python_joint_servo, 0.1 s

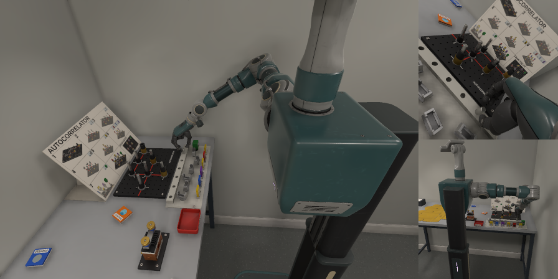R joints 42 91 -74 97 99 -22 -18, 445 -457 65, 0 0 -100, 97 25 0, 26, tips 15 26 124, 23 67 125, 6 67 125, -10 40 66, -21 39 59. Torso joints 799. Base. Camera 206 386 698, 10 -81 -57, -99 -9 -5
arm.servo_j([0.736, 1.588, -1.287, 1.688, 1.725, -0.385, -0.311])
arm.gripper.move(0.026)
arm.move_thumb(0.015, 0.026, 0.124)
arm.move_index(0.023, 0.067, 0.125)
arm.move_middle(0.006, 0.067, 0.125)
arm.move_ring(-0.010, 0.040, 0.066)
arm.move_little(-0.021, 0.039, 0.059)
torso.move(0.799)
base.move(0.000, 0.000, 0.000)

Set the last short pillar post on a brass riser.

arm.servo_j([0.718, 1.564, -1.300, 1.662, 1.731, -0.354, -0.328])
arm.gripper.move(0.018)
arm.move_thumb(0.015, 0.030, 0.124)
arm.move_index(0.023, 0.062, 0.125)
arm.move_middle(0.006, 0.063, 0.125)
arm.move_little(-0.021, 0.040, 0.059)
